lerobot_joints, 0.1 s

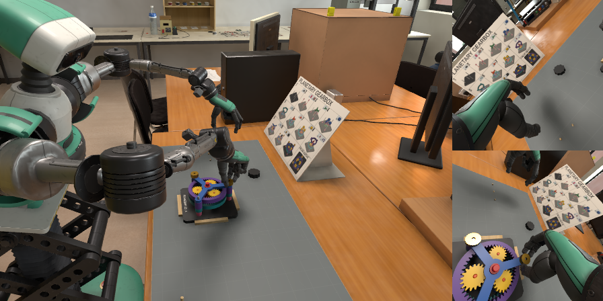R joints 114 34 -109 100 82 -41 23, 556 1 825, 0 -1 -100, 65 76 -1, 20, tips 13 29 123, 24 64 125, 5 64 124, -10 43 56, -22 42 51. L joints 115 70 -104 102 81 -50 20, 596 297 861, 0 0 -100, -96 28 0, 67, tips 15 -6 124, 24 -88 125, 6 -87 125, -10 -40 66, -21 -39 60. Torso joints 156. Base. Camera 401 -784 1377, 16 86 -49, 98 -17 2
{"right_j1.pos": 114.4, "right_j2.pos": 33.8, "right_j3.pos": -109.3, "right_j4.pos": 100.3, "right_j5.pos": 82.3, "right_j6.pos": -40.7, "right_j7.pos": 22.8, "right_grip.pos": 21, "right_thumb_x.pos": 12.6, "right_thumb_y.pos": 29.0, "right_thumb_z.pos": 123.3, "right_index_x.pos": 23.9, "right_index_y.pos": 63.9, "right_index_z.pos": 124.9, "right_middle_x.pos": 5.1, "right_middle_y.pos": 64.1, "right_middle_z.pos": 124.5, "right_ring_x.pos": -9.7, "right_ring_y.pos": 43.3, "right_ring_z.pos": 55.6, "right_little_x.pos": -21.8, "right_little_y.pos": 41.7, "right_little_z.pos": 50.8, "left_j1.pos": 114.6, "left_j2.pos": 70.1, "left_j3.pos": -103.8, "left_j4.pos": 102.0, "left_j5.pos": 80.8, "left_j6.pos": -49.9, "left_j7.pos": 20.0, "left_grip.pos": 69, "left_thumb_x.pos": 15.0, "left_thumb_y.pos": -5.9, "left_thumb_z.pos": 124.3, "left_index_x.pos": 23.8, "left_index_y.pos": -87.6, "left_index_z.pos": 125.3, "left_middle_x.pos": 6.0, "left_middle_y.pos": -87.4, "left_middle_z.pos": 125.2, "left_ring_x.pos": -9.6, "left_ring_y.pos": -40.1, "left_ring_z.pos": 65.9, "left_little_x.pos": -21.3, "left_little_y.pos": -39.4, "left_little_z.pos": 59.5, "t1.pos": 155.9, "forward.pos": 0.0, "left.pos": 0.0, "turn_left.pos": 0.0}

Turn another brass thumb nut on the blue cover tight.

{"right_j1.pos": 108.4, "right_j2.pos": 33.6, "right_j3.pos": -102.4, "right_j4.pos": 92.4, "right_j5.pos": 102.0, "right_j6.pos": -44.2, "right_j7.pos": -14.9, "right_grip.pos": 19, "right_thumb_x.pos": 12.3, "right_thumb_y.pos": 29.8, "right_thumb_z.pos": 123.1, "right_index_x.pos": 23.7, "right_index_y.pos": 62.7, "right_index_z.pos": 124.7, "right_middle_x.pos": 6.1, "right_middle_y.pos": 64.1, "right_middle_z.pos": 123.5, "right_ring_x.pos": -9.8, "right_ring_y.pos": 43.5, "right_ring_z.pos": 55.5, "right_little_x.pos": -21.3, "right_little_y.pos": 41.3, "right_little_z.pos": 51.4, "left_j1.pos": 114.6, "left_j2.pos": 70.1, "left_j3.pos": -103.8, "left_j4.pos": 102.0, "left_j5.pos": 80.8, "left_j6.pos": -49.9, "left_j7.pos": 19.9, "left_grip.pos": 69, "left_thumb_x.pos": 14.8, "left_thumb_y.pos": -5.8, "left_thumb_z.pos": 124.3, "left_index_x.pos": 23.8, "left_index_y.pos": -87.4, "left_index_z.pos": 125.3, "left_middle_x.pos": 6.0, "left_middle_y.pos": -87.5, "left_middle_z.pos": 125.1, "left_ring_x.pos": -9.6, "left_ring_y.pos": -40.1, "left_ring_z.pos": 66.0, "left_little_x.pos": -21.2, "left_little_y.pos": -39.5, "left_little_z.pos": 59.6, "t1.pos": 155.9, "forward.pos": -0.1, "left.pos": 0.0, "turn_left.pos": 0.0}
